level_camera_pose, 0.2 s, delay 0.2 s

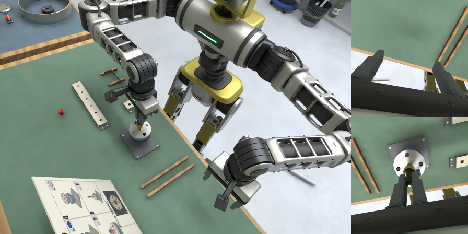R -29 601 416, 0 100 -1, -61 0 80, 10. L 203 584 189, 0 100 0, -67 0 74, 90. Base. Camera 756, 11 81 58, 99 -14 0
R493650354500600499439500580010 L551646297500600500433500574090 B500500500

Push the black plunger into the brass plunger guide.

R493650354500600499439500580040
